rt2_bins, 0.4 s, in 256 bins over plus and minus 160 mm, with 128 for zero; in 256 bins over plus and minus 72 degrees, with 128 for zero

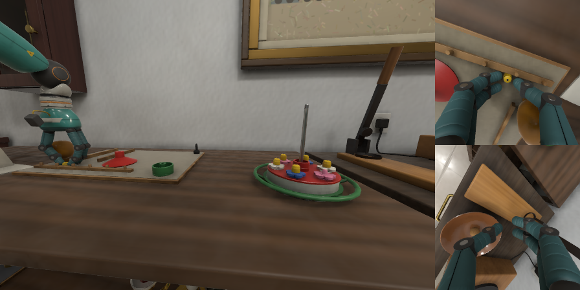R 694 -243 159, 25 31 -92, 37 85 39, 15, tips 0 -17 145, 12 16 147, -12 16 147. L 294 637 28, 0 0 -100, -65 76 0, 18, tips 0 18 146, 12 -17 147, -12 -17 147. Base. Head 31 10. Camera 172 48 145, 84 51 -17, 52 -85 0

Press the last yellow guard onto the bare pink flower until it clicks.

0 128 128 128 128 128 128 224 128 128 128 128 128 128 128 128 128 128 128 129 128 128 128 242 128 124 128 128 132 128 128 132 128 128 128 128 128 128
